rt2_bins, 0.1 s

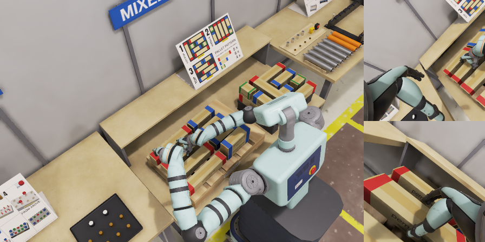R 549 199 173, -1 21 -98, 100 3 0, 69, tips 13 -2 105, 18 80 106, 3 80 106. L 396 400 495, 0 0 -100, -100 0 0, 81, tips 13 10 103, 18 -89 104, 3 -90 105. Base. Camera -234 722 1674, 50 -35 -80, -67 -74 -9

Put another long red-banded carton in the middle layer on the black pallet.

0 128 128 123 128 128 128 35 128 128 128 128 128 128 128 128 128 128 128 128 128 128 128 0 128 128 128 128 128 128 128 128 128 128 128 128
